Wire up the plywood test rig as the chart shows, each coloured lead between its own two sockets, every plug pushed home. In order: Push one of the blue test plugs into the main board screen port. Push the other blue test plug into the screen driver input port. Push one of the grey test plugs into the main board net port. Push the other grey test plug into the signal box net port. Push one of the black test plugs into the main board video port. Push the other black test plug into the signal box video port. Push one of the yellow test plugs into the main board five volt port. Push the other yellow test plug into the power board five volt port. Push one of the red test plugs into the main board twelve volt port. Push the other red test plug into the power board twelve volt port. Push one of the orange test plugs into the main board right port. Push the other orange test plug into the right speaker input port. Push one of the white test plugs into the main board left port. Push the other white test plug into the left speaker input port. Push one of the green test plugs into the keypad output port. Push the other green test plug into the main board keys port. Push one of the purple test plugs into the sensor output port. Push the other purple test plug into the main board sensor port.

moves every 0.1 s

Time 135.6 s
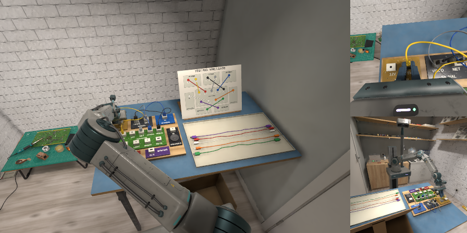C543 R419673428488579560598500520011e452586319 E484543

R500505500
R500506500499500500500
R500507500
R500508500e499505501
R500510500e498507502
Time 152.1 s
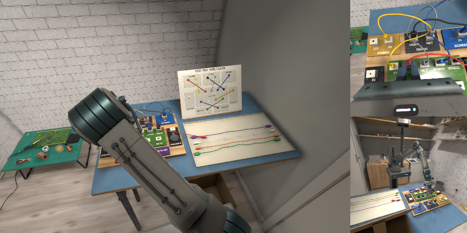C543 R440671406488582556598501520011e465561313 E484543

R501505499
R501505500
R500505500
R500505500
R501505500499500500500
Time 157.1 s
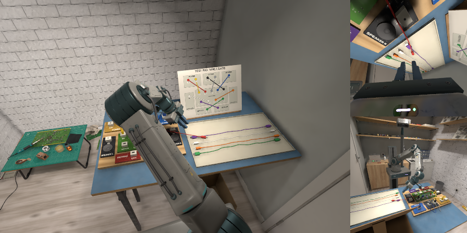C543 R518662405563578494528485595017e474569333 E484543

R533511503489490487500
R533512503490490488500
R531516503491491489500e494526512
R528521502492492490500
R521525502494494493500
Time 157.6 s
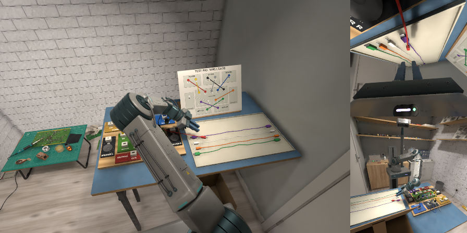C543 R534671406578562493511498599017e472582340 E484543

R515527501496496496500
R509525501
R505521500
R503515500
R501508500
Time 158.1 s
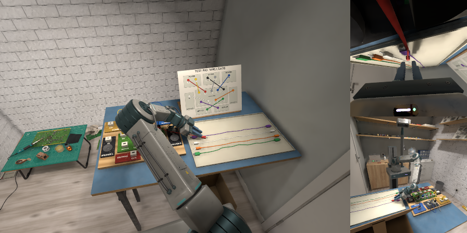C543 R538682406579560493508500600017e472591344 E484543

R500503500
hold
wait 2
R501500499
R503501499500501499500
R505502500
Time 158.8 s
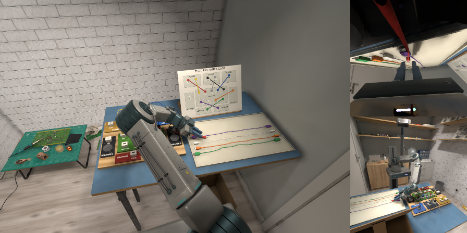C543 R538682406580560493509500600017e472592345 E484543

R505503500500501500500
R505502499
R505502499
R505503500
R505503500
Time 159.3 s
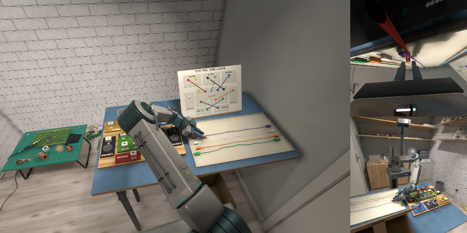C543 R541684406580560493510500600017e473593346 E484543

R504503499
R503504499
R502505500
R501505500
R500505500
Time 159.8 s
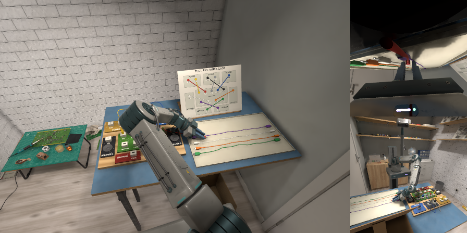C543 R542686406580560493510500600017e473594347 E484543

R500506500
R500499500
hold
hold
hold
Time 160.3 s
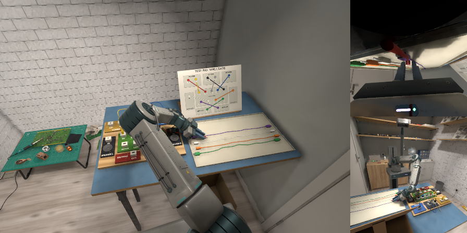C543 R542686406580560493510499600017e473594347 E484543

hold
hold
R500500500500500500483
hold
hold
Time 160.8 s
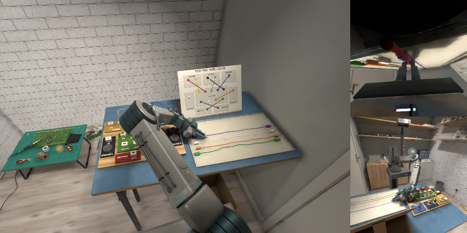C543 R542686406580560493510500600011e473594347 E484543

hold
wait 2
R499490499500501501500
R497479499501502502500
R486468500504504505500
R474465501507507507500
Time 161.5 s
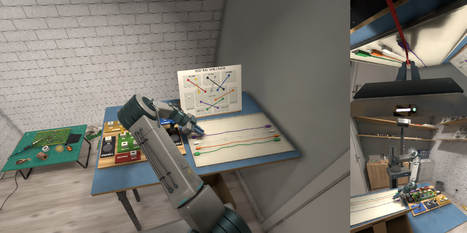C543 R538676406576564492514496599011e474587344 E484543

R464468502510509510500
R459475502510510511500
R457478502510510512500
R457479503510510512500e500479485
R457479503511510512500
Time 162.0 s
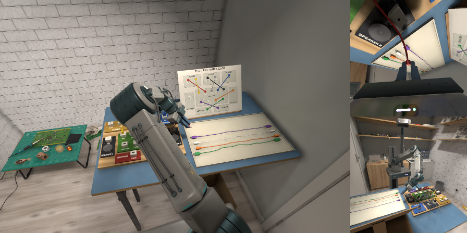C543 R517663407560580493533483593011e475572337 E484543

R456480503511510512500
R455481503511510512500
R455483504511510512500
R453487504510510512500
R453490504510510512500
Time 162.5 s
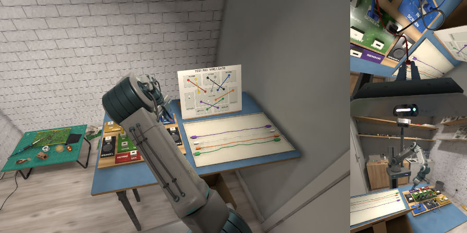C543 R492654408541591500554476581011e475564329 E484543

R452493504511510512500e493495488
R451495504511510512500e491497488
R450498505511510512500e492498490
R451499506511510512500e492499490
R451501505511510512500e490501490
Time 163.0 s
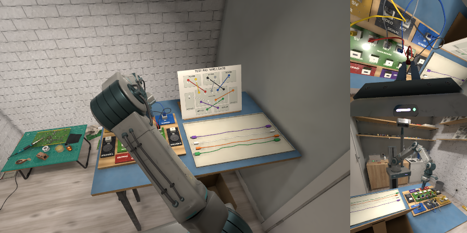C543 R467653411522597513573475564011e471562324 E484543

R451502504511510512500e489503490
R451502505511510512500e488504489
R451501505511509513500e488504489
R451500505511509513500
R452500505511510512500
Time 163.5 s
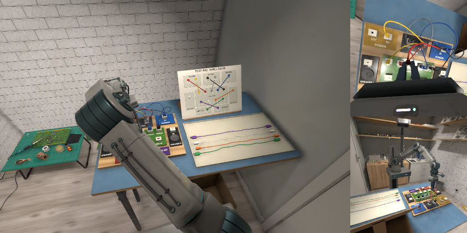C543 R443653413506596528586481547011e464565318 E484543

R452500506511510512500
R451500506511510512500
R450500506511510512500
R450503505511509512500
R454513507510508510500
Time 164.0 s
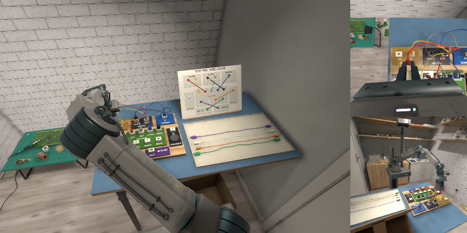C543 R415654416492588547597495525011e456572313 E484543

R461523510508507509500
R474532513505504505500
R488533515
R497527514
R499518510
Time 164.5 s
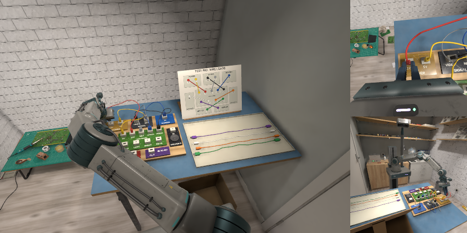C543 R405669422490584553598500520011e450589317 E484543

R499510506
hold
R501502501
Re498503498
hold
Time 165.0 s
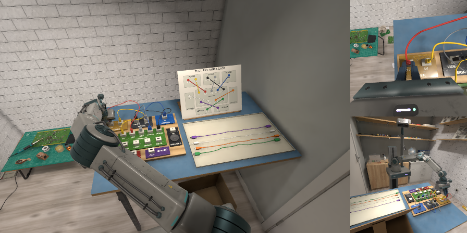C543 R405671423489584553598500520011e450592319 E484543

hold
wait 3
R500501501500500501500
R500503501
R501505501499500501500
R500505501
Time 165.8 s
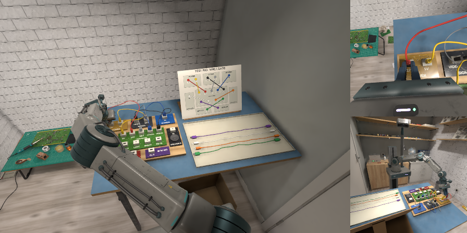C543 R405672423489584553598501520011e450593319 E484543

R500505501
R500506500
R500507500
R500508500
R500510500
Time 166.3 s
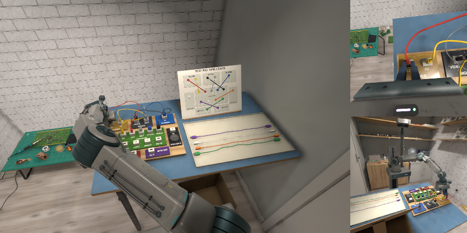C543 R405674424488584553598501520011e449594320 E484543

R500512500
R500512500
R500512500
hold
R500505500
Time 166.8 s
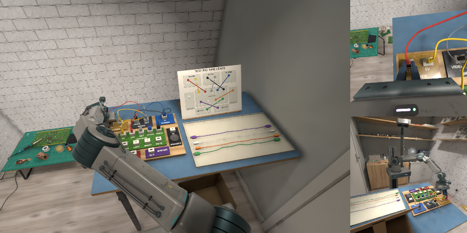C543 R405675424488584553598501520011e449594320 E484543

R500503500
R500501500
R500500500
hold
hold
R500500500500500500510
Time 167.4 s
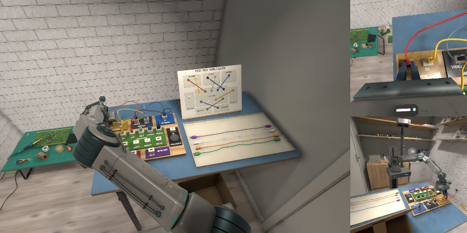C543 R405675424488584552598501520011e450594320 E484543

hold
hold
hold
R501494498
R501484496
